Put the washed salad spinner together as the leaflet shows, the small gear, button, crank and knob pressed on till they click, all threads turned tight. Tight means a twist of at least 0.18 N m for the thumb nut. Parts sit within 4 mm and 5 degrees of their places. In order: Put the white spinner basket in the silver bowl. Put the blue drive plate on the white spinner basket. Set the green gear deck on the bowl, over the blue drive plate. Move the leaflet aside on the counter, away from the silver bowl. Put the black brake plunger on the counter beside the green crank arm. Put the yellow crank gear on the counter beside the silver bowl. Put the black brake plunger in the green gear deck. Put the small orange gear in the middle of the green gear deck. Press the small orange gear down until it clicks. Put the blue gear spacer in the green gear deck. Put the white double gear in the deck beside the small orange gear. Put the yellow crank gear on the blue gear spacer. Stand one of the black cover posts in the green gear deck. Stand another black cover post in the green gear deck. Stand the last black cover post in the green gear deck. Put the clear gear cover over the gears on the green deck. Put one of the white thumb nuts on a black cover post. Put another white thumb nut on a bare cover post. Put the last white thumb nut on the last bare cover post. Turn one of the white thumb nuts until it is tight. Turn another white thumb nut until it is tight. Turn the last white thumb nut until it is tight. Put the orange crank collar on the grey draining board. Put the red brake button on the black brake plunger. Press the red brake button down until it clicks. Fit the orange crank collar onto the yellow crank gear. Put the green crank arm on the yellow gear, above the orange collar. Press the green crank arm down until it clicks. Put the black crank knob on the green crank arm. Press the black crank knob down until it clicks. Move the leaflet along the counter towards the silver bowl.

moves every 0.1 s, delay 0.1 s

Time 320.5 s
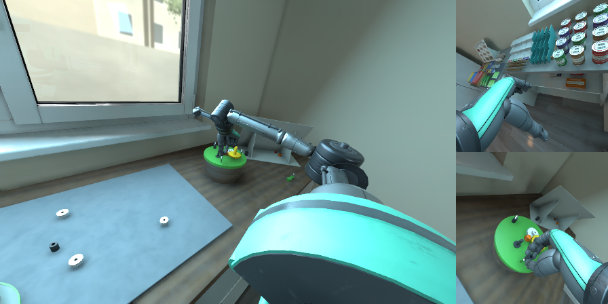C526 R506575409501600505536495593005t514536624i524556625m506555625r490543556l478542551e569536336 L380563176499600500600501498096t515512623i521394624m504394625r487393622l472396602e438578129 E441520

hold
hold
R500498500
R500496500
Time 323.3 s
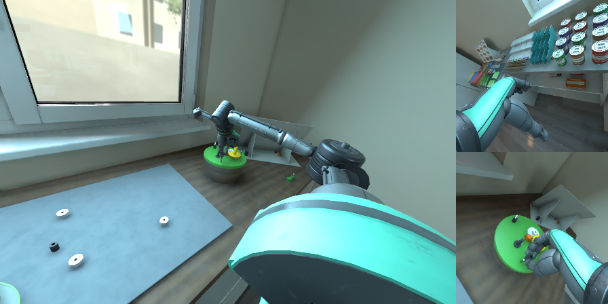C526 R506576409500600505536495593005t514536624i524556625m507555625r490543556l478542551e569536336 L380563176499600500600501498096t515512623i521394624m504394625r487393622l472396602e438578129 E441520

hold
R500501500
hold
hold
R500504500
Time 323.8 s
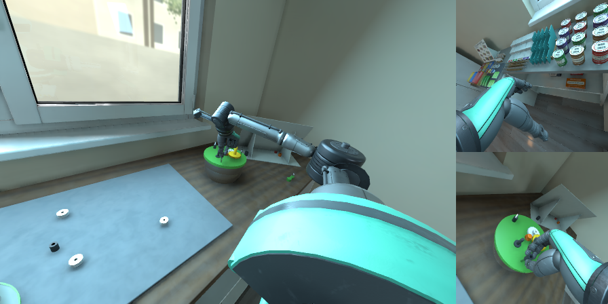C526 R506576409500600505536495593005t515536624i524556625m507555625r490543556l478542551e570536336 L380563176499600500600501498096t515512623i521394624m504394625r487393622l472396602e438578129 E441520

R500509500
R500513500
R501514500
R501515499500500500500
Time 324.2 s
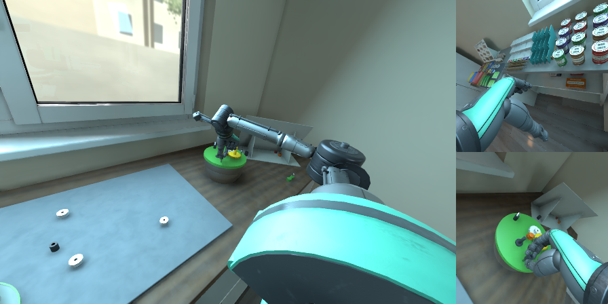C526 R506579409500600505536495593005t515535624i524556625m506555625r490543556l478542551e570536336 L380563176499600500600501498096t515512623i521394624m504394625r487393622l472396602e438578129 E441520

R500517500t501510497i499494498m499496499
Rt500503499i499498499m500498499
Rt500499500i500501500m500500499
R500499499t500499500m501501500
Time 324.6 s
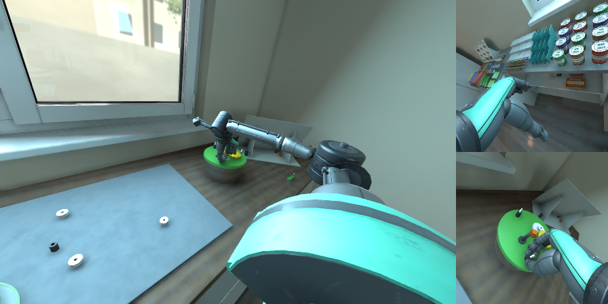C526 R507584409500600505536495593006t515535624i524556625m506555625r490543556l478542551e570536336 L380563176499600500600501498096t515512623i521394624m504394625r487393622l472396602e438578129 E441520

Rt500498500i500502500m500502500
Rt500498500i500502500m500503500
Rt500494500i500507500m500507500r500499501l500499501
Rt500493500i500508500m500510500r500499502l500500503
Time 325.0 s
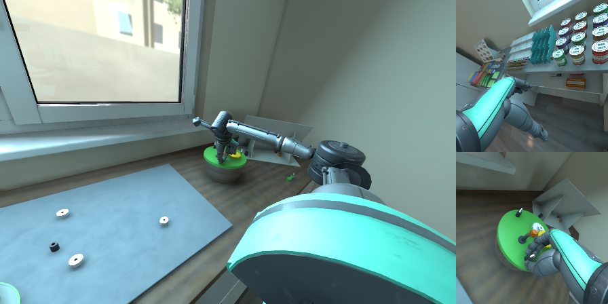C526 R506584409500600505536495593010t515533624i524558625m506557625r490543556l478542551e570536336 L380563176499600500600501498096t515512623i521394624m504394625r487393622l472396602e438578129 E441520

Rt500496500m500507501r500498506l500499504
Rr500499504l501497504
Rr500499507l501498505
Ri499500500r500499505l500500503
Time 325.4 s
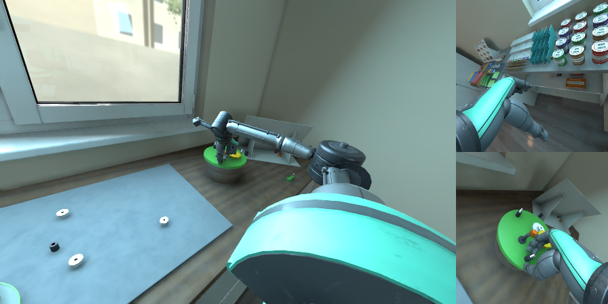C526 R506584409500600505536495593024t515527624i524566625m507566625r490541560l478541555e570536336 L380563176499600500600501498096t515512623i521394624m504394625r487393622l472396602e438578129 E441520

Rl500500503
hold
Rr500500501
E502501
E517509
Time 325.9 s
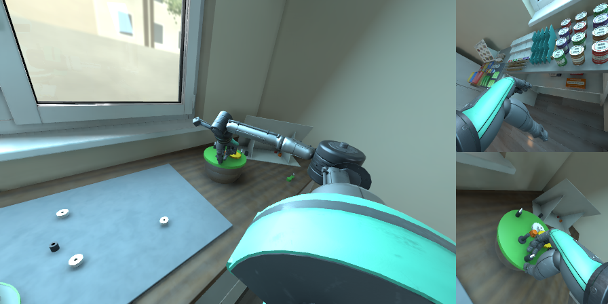C526 R507584409500600505536495593024t515527624i523566625m507566626r490540566l478539559e570536336 L380563176499600500600501498096t515512623i521394624m504394625r487393622l472396602e438578129 E441520

E542521
E564532
E567533
E548524
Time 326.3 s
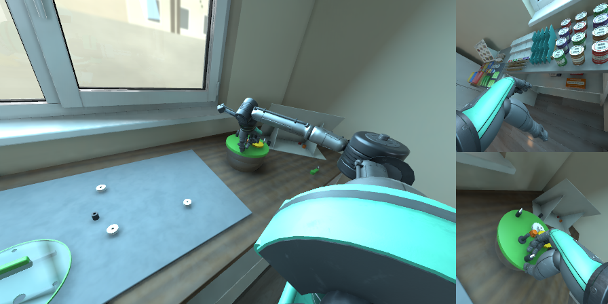C532 R536582406501600505551495586024t515527624i523566625m507566626r490540566l478539559e587533323 L372561197499600500598501481096t515512623i521394624m504394625r487393622l472396602e422576142 E450525

hold
hold
hold
hold
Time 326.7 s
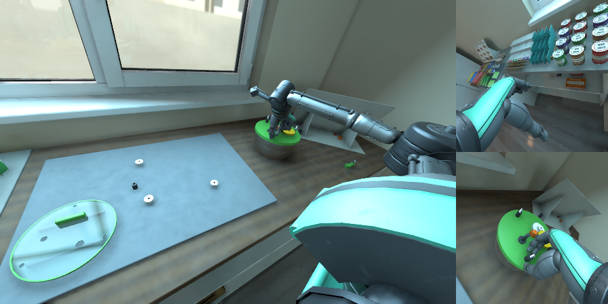C537 R558580401502600505562495579024t515527624i523566625m506566626r490540566l478539559e598532312 L369559214499600500595501469096t515512623i521394624m504394625r487393622l472396602e411574153 E458529

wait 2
R500491500t500498500i500502500m500502500
R499483499
R495476497
R490476494
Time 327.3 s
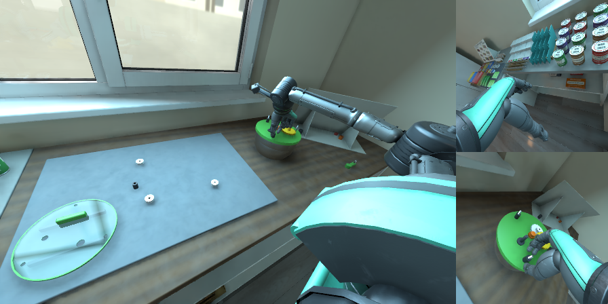C537 R558577401501600505562495579026t515526624i523568625m507568626r490540566l478539559e598532312 L369559214499600500595501469096t515512623i521394624m504394625r487393622l472396602e411574153 E458529

R479480490
R469487485500499500500
R459495480
R455500476500498500500
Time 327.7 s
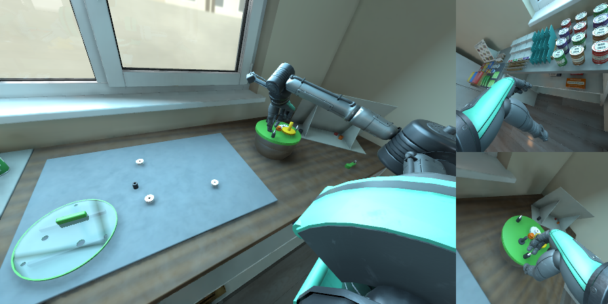C537 R550569397501600505561495579028t515525624i523568626m507568626r490540566l478539559e596532314 L369559214499600500595501469096t515512623i521394624m504394625r487393622l472396602e411574153 E458529

R452505475
R451507475499498500500e479507518
R451510475499498500500e476506518
R452509475500497500500
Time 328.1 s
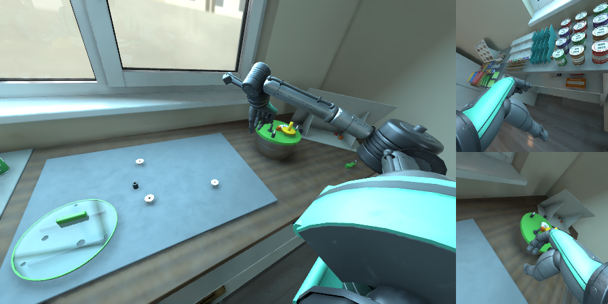C537 R531570387501600505559495580028t515525624i523568626m507568626r490540566l478539559e589536320 L369559214499600500595501469096t515512623i521394624m504394625r487393622l472396602e411574153 E458529

R452511475499497499500
R452511476499497500500
R451511476499498500500
R452511475500498500500e463508515
